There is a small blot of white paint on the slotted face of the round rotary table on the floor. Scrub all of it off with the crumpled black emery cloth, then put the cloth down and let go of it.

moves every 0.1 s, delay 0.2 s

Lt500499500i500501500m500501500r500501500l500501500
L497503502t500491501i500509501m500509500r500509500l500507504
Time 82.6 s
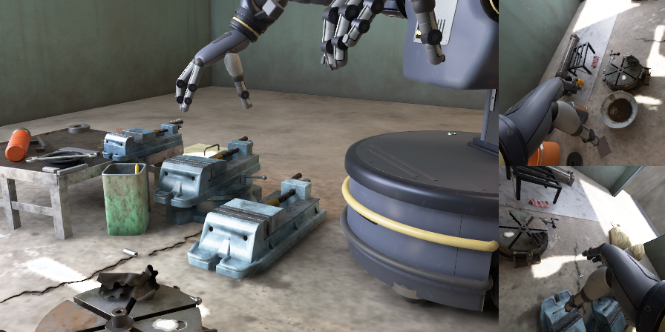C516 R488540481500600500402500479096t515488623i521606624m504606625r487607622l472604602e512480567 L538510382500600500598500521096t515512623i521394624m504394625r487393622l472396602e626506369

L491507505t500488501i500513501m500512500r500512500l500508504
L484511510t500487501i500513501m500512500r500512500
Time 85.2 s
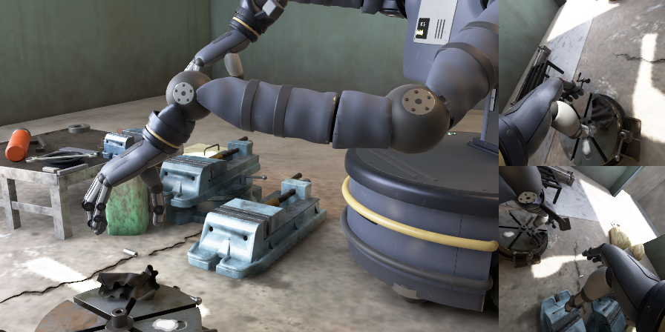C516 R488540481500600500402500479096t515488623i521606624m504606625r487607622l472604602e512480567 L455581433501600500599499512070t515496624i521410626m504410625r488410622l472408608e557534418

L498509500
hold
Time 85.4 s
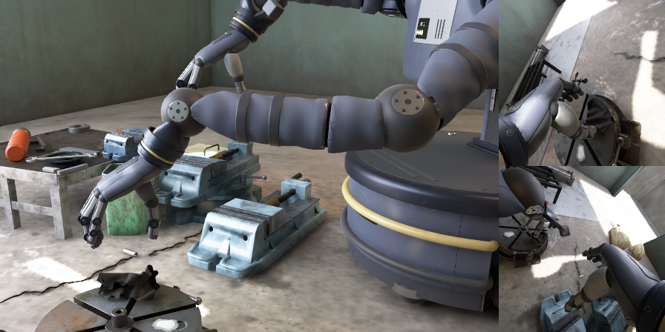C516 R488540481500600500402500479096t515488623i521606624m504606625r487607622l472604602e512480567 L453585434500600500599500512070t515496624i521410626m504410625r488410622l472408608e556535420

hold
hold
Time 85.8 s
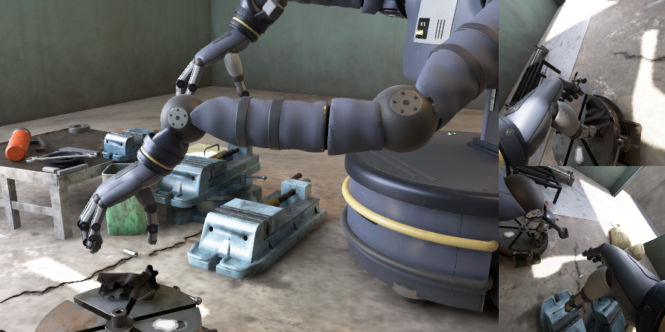C516 R488540481500600500402500479096t515488623i521606624m504606625r487607622l472604602e512480567 L453586434500600500599500512070t515496624i521410626m504410625r488410622l472408608e556535420

L500514500
L501518500
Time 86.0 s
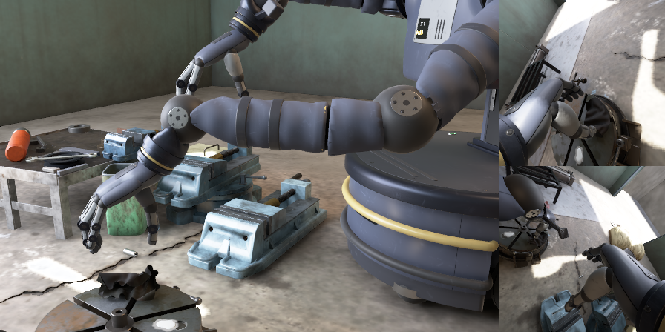C516 R488540481500600500402500479096t515488623i521606624m504606625r487607622l472604602e512480567 L453587433500600500599500512070t515496624i521410626m504410625r488410622l472408608e556535420

L500520500
L500521501
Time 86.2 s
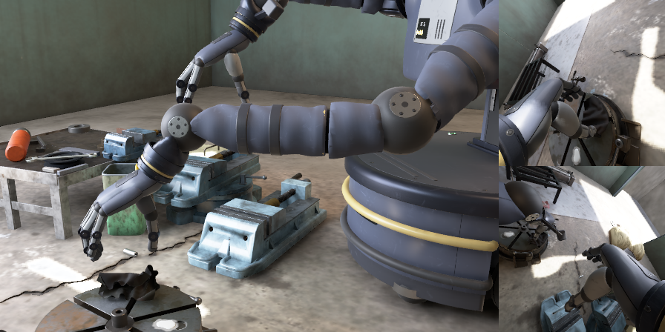C516 R488540481500600500402500479096t515488623i521606624m504606625r487607622l472604602e512480567 L453591433500600500599500512070t515496624i521410626m504410625r488410622l472408608e556536422

L500521501
L500519500
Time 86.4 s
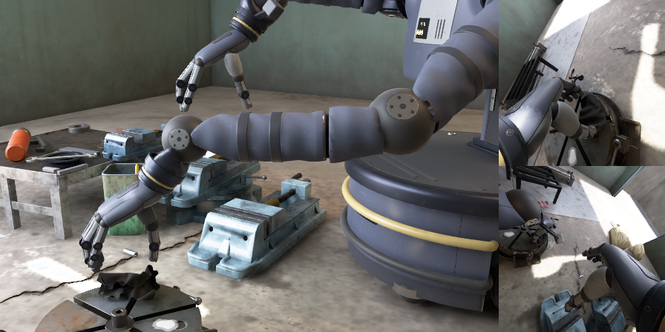C516 R488540481500600500402500479096t515488623i521606624m504606625r487607622l472604602e512480567 L453596434500600500599500512070t515496624i521410626m504410625r488410622l472408608e556537423

L500515500
L500508500
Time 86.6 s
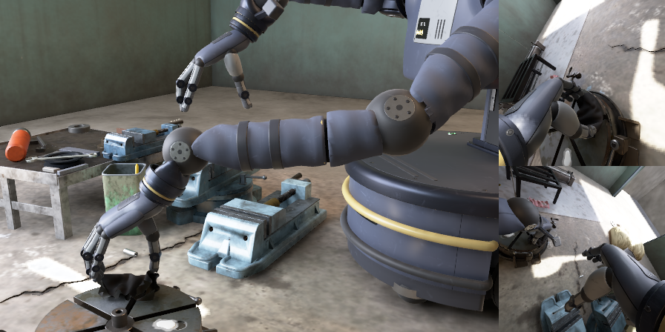C516 R488540481500600500402500479096t515488623i521606624m504606625r487607622l472604602e512480567 L453600434500600500599500512071t515496624i521410626m504410625r488410622l472408608e555537425

hold
hold
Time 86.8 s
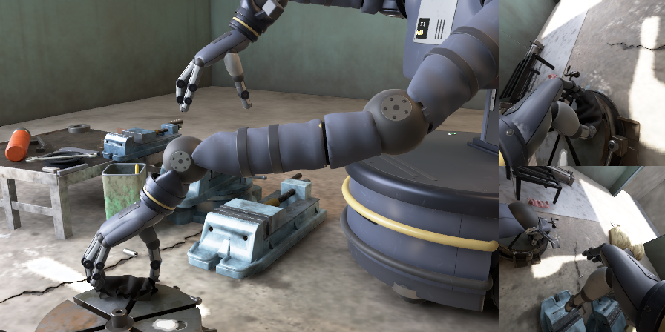C516 R488540481500600500402500479096t515488623i521606624m504606625r487607622l472604602e512480567 L453602434500600500599500512071t515496624i521410626m504410625r488410622l472408608e555537426

Lt500496500i500504500m500504500r500504500l500505501
Lt500495500m500505500r500505500
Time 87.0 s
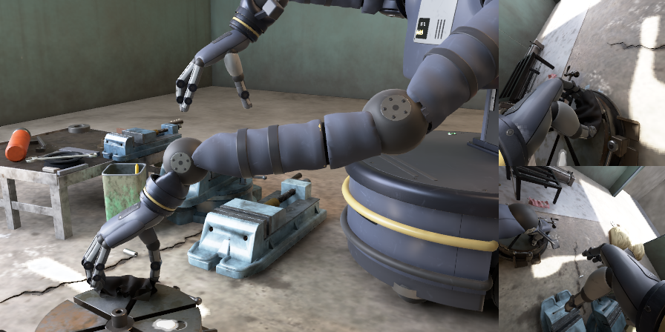C516 R488540481500600500402500479096t515488623i521606624m504606625r487607622l472604602e512480567 L453602434500600500599500512071t515496624i521410626m504410625r488410622l472408608e555537426

Lt500495500i500504500m500505500
Lt500492500i500503500m500502500r500505500l500503500
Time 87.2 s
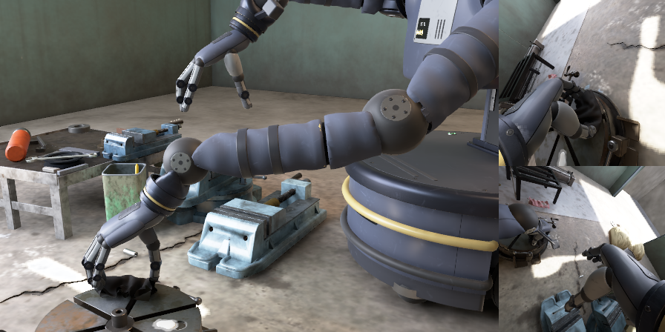C516 R488540481500600500402500479096t515488623i521606624m504606625r487607622l472604602e512480567 L453602434500600500599500512066t515494624i521413625m504413625r488413622l472413609e555537426

Lt501478498i500511499m500505499r500505500l500504500
Lt502468495i500517499m500509499l500504500
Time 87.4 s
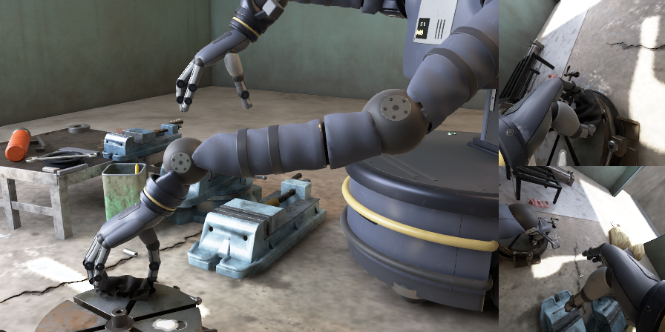C516 R488540481500600500402500479096t515488623i521606624m504606625r487607622l472604602e512480567 L453602434500600500599500512062t515491624i521414625m504415625r488416622l472414609e555537426

Lt502476495i500515498m500510499r500506500l500505500
Lt500490498i500509499m500510500r500510500l500509500
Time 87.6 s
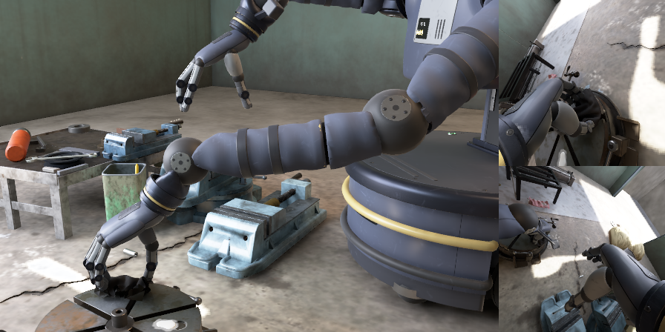C516 R488540481500600500402500479096t515488623i521606624m504606625r487607622l472604602e512480567 L453602434500600500599500512038t516474623i521424625m504419625r488419622l472417609e555537426

Lt499500501i500504500m500507500r500510500l500509500
L500500500t499507502i500499501m500502500r500504500l500504500
